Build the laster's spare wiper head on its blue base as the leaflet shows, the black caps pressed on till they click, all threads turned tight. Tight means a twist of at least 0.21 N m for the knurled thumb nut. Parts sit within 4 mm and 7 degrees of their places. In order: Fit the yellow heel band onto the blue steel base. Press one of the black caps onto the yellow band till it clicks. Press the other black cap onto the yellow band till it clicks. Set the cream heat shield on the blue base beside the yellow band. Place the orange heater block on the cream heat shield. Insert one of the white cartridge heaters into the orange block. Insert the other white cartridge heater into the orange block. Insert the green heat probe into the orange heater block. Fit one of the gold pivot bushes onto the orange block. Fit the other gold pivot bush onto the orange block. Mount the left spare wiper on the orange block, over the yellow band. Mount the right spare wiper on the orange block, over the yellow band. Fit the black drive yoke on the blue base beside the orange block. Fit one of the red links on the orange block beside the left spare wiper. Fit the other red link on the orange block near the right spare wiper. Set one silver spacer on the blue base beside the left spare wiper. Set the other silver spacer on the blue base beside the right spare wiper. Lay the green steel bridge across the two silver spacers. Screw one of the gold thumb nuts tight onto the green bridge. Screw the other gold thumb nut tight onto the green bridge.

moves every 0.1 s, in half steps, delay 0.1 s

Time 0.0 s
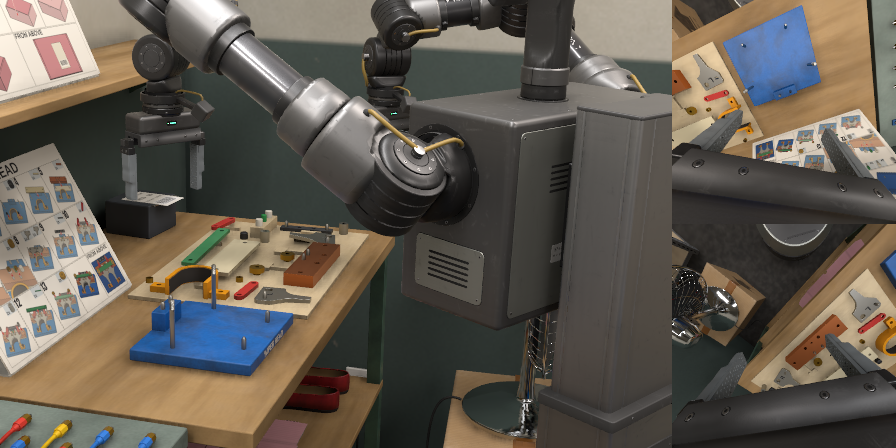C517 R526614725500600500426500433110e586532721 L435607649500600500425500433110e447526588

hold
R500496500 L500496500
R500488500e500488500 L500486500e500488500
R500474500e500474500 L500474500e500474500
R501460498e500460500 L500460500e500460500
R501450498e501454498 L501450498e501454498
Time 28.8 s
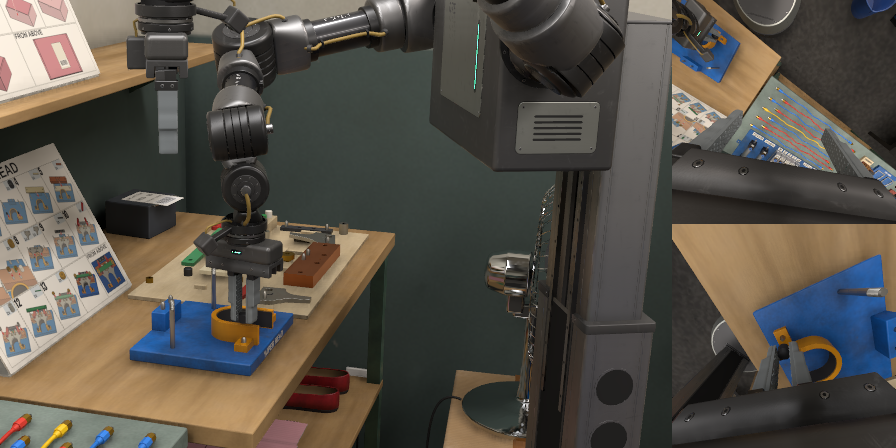C517 R469652624499600500409499541016e464555678 L452566551500600500517500401110e510485530

hold
hold
hold
hold
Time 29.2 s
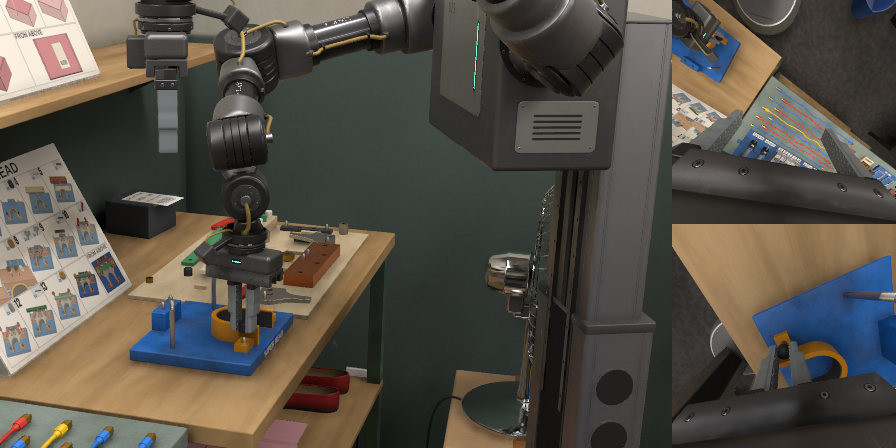C517 R469654624499600500409499541016e465557677 L452566552500600500517500401110e510485530

R500502500501500498500
R500506500
R502508501
R500510500
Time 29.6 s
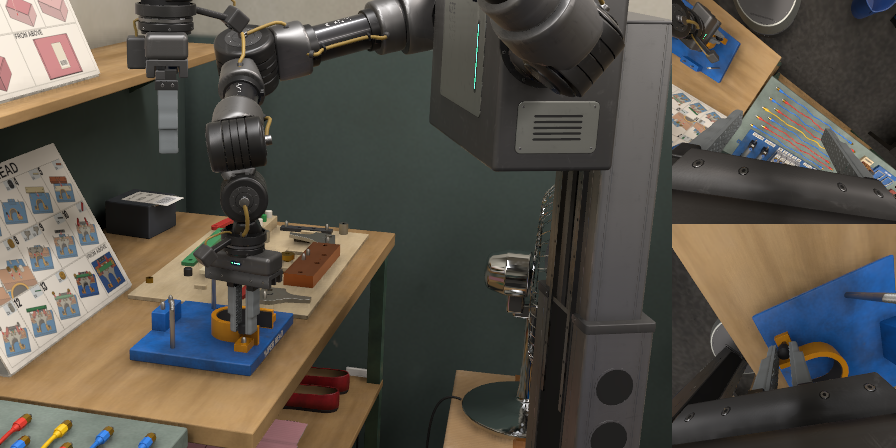C517 R469655623500600500409500541016e465557677 L452566552500600500517500401110e510485530

R500510500
R500510500
R500510500
R500510500
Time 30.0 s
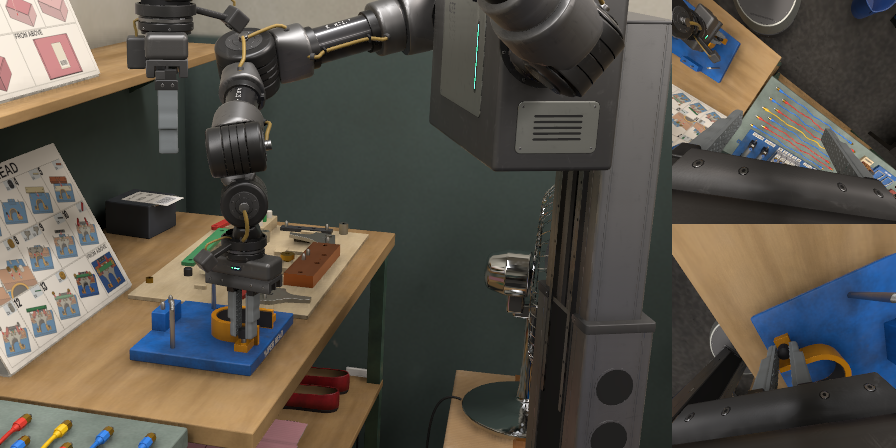C517 R469657624500600500409500541016e466559677 L452566552500600500517500401110e510485530

R502510501
R500510500
R500512500
R500512500
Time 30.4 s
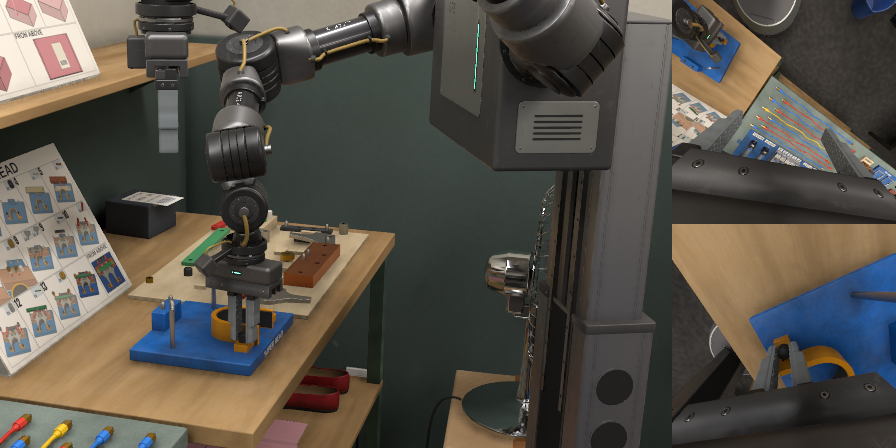C517 R469659624500600500409500541016e466560676 L452566552500600500517500401110e510485530

R500514500
hold
hold
R500506500
R500500500
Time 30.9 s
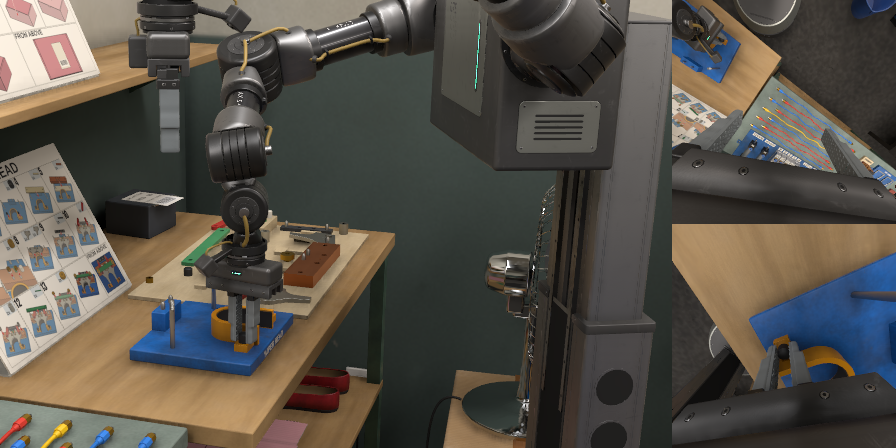C517 R469659624500600500409500541016e466560676 L453565552500600500517500401110e510485530

hold
hold
hold
R500500500500500500511
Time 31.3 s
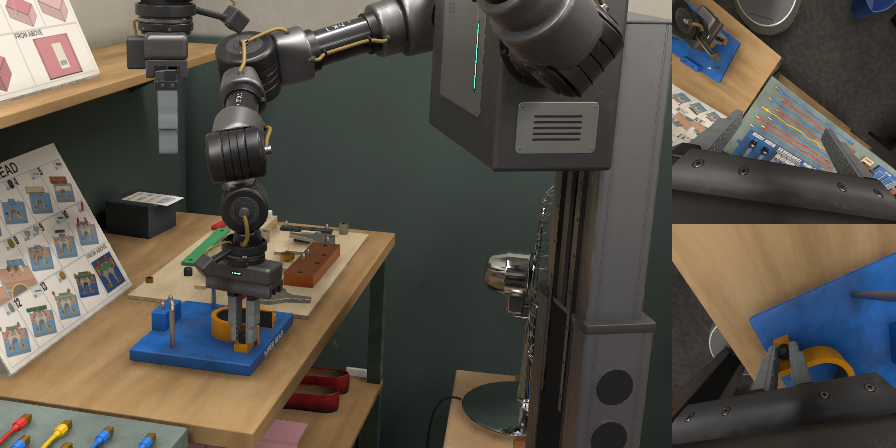C517 R469659624500600500409500541016e466560676 L452566552500600500517500401110e510485530

hold
hold
hold
hold
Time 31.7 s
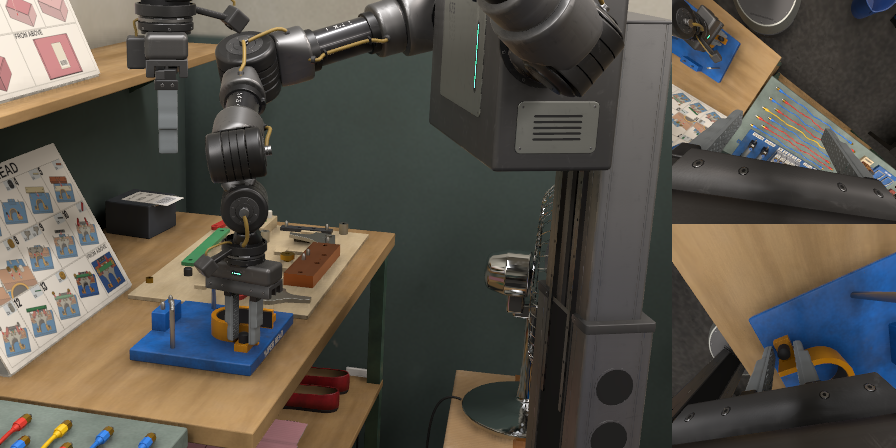C517 R469659624499600500409499541027e466560676 L452566552500600500517500401110e510485530

hold
R500474500
R498444503500502500500
R493414519500508500500e479436529
R485406542500516500500
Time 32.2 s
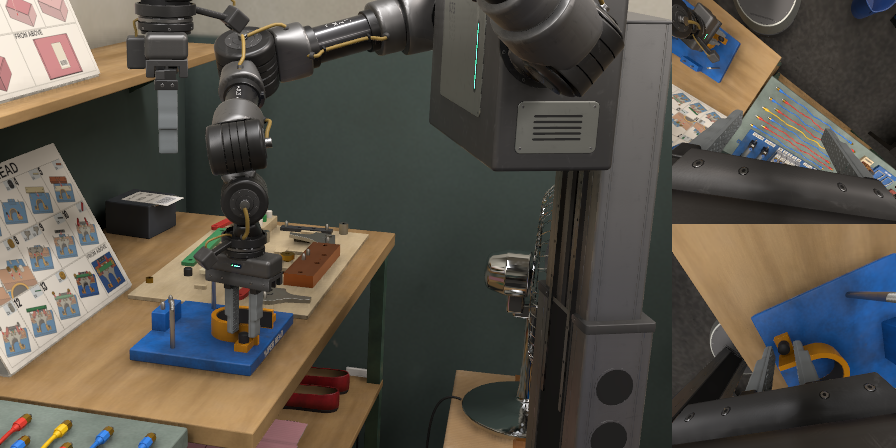C517 R468654624500600500409500542027e465557677 L452566552500600500517500401110e510485530

R471418574500520500500
R462442604501524498506e476436604
R456470621501528498500e483450615
R454488625501530498500e492470616
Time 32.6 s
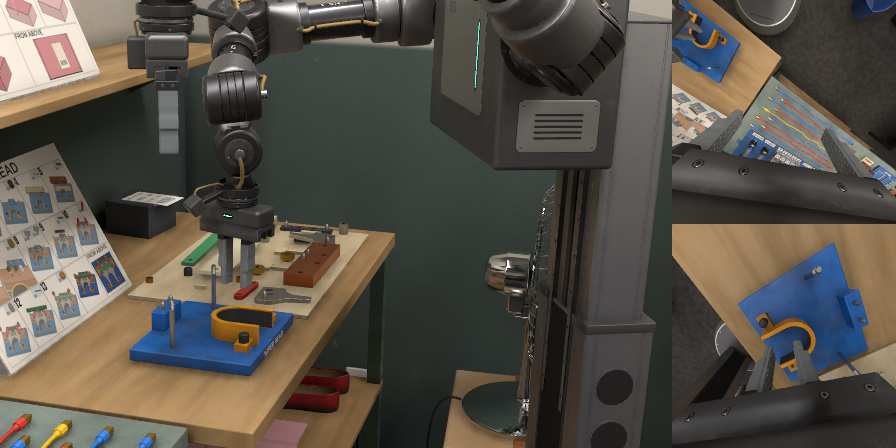C517 R464638637499600500415499553027e460544692 L452566551500600500517500401110e510484529

R454502627501530498500e500492619
R454506627500532500500e507496619
R454508627500532500500
R454506627500532500500
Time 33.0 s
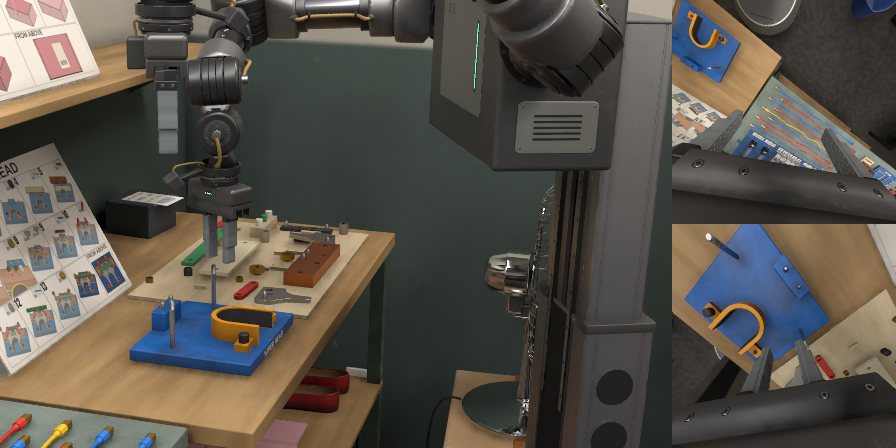C517 R455638661500600500428500569033e460541715 L452566552500600500517500401110e510485530

R454506627500532500500
R455508626500532500500
R452508626502532501500
R452510626502532501500
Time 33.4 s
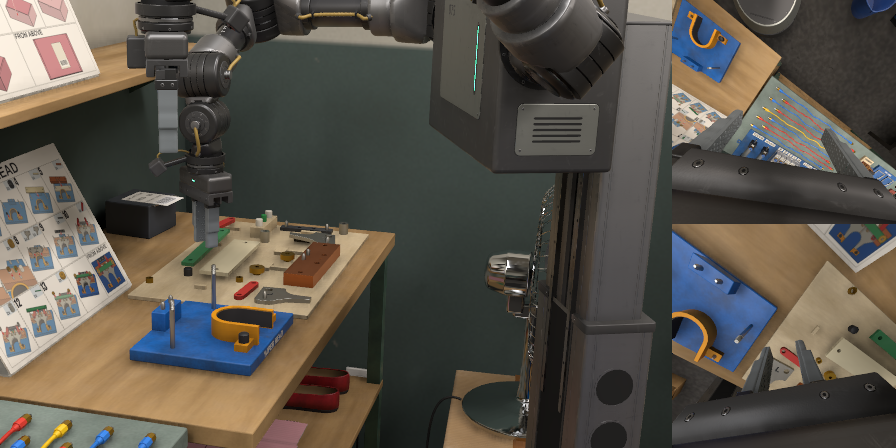C517 R446639686500600500445500583033e465541736 L452566552500600500517500401110e510485530

R454520625502530504500e532502565
R458536613500526507500
R468564591501522506500
R479586563501520503500
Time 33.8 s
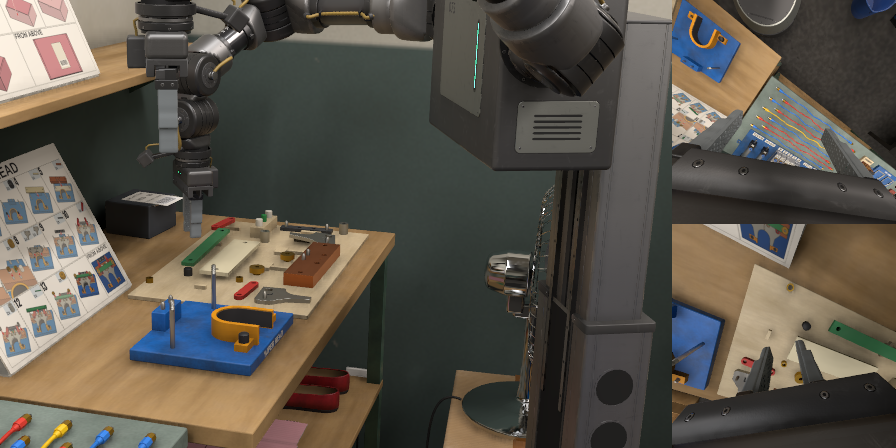C517 R437643710498600500463499593033e471542750 L452565552500600500517500401110e510484529

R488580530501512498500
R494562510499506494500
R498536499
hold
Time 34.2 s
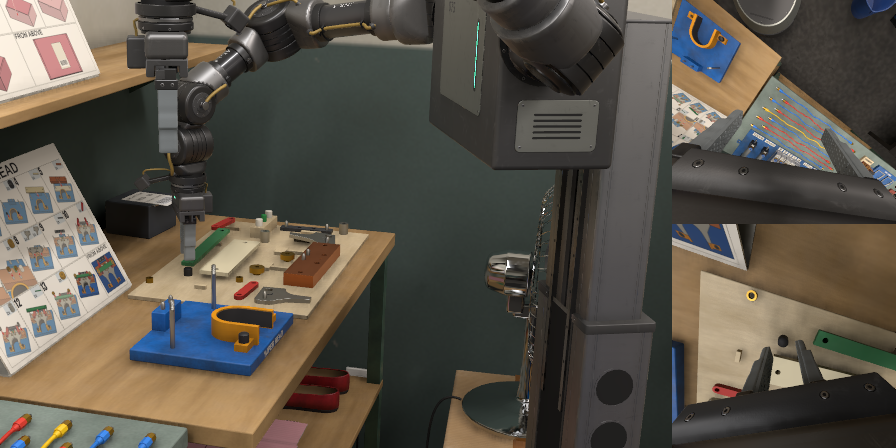C517 R433658719499600500472499596033e472551750 L452566552500600500517500401110e510485529

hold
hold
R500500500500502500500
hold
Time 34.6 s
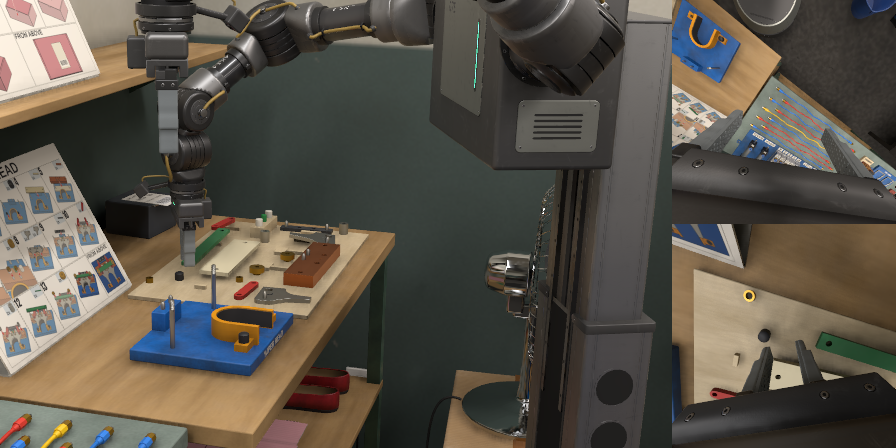C517 R434659719500600500472500596033e472552749 L452566552500600500517500401110e510485529

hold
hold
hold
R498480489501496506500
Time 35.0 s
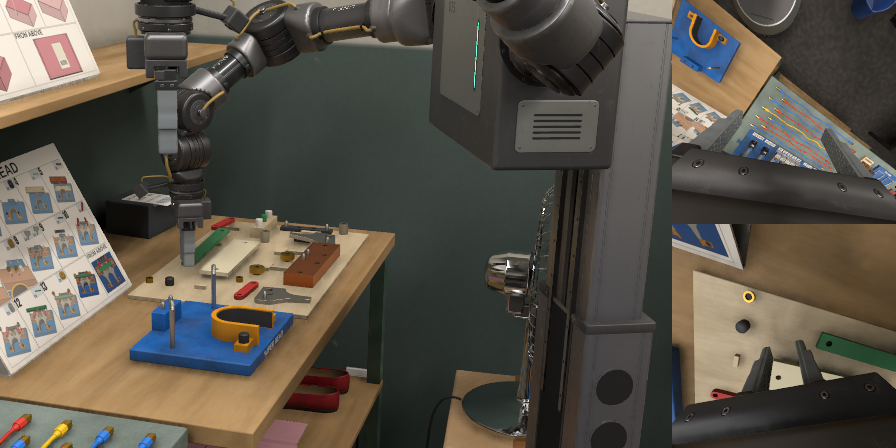C517 R433660719500600500473500596033e472552749 L452566552500600500517500401110e510485529

R490466475502490508500
R477472447504480509500
R471494427503474507500
R474516436502478501500
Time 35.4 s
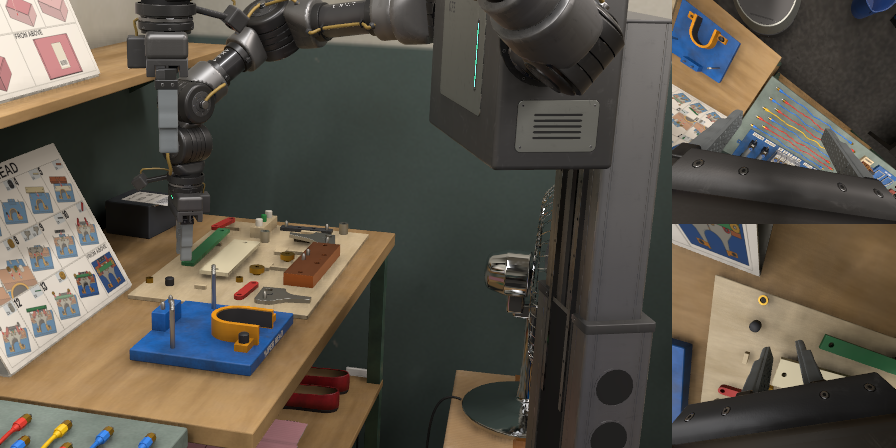C517 R432655714496600501467497594033e471550747 L452565552500600500517500401110e510485529

R484530461500486496500
R496524488
R499510497
R501500503
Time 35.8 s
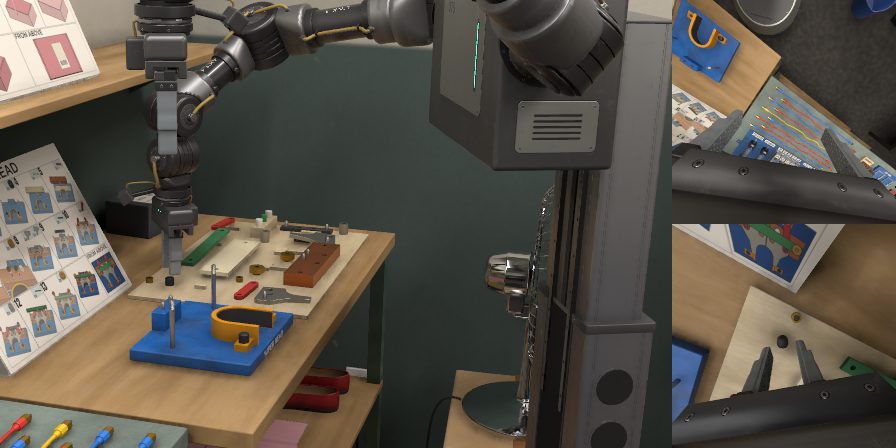C517 R428659705497600502456497590033e467553737 L452566551500600500517500401110e510485529

hold
hold
R498508496498484496500
R496516495497468493500
